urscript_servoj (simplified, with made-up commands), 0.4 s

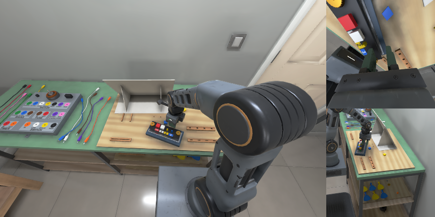R joints -21 8 127 1 45 138, 381 125 107, 0 1 -100, 89 -46 0, 27. Torso joints 437. Base. Head 2 50. Camera 17 169 661, 64 2 -77, 4 -100 0
servoj([-0.3680, 0.1407, 2.2097, 0.0091, 0.7896, 2.4065])
rq_move(180)
set_torso([0.437])
set_base([0.000, 0.000, 0.0000])
set_head([0.0382, 0.8755])

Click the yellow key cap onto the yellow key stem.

servoj([-0.0673, 0.2998, 2.1020, 0.0047, 0.7395, 2.4836])
rq_move(167)
set_base([0.000, 0.000, -0.0004])
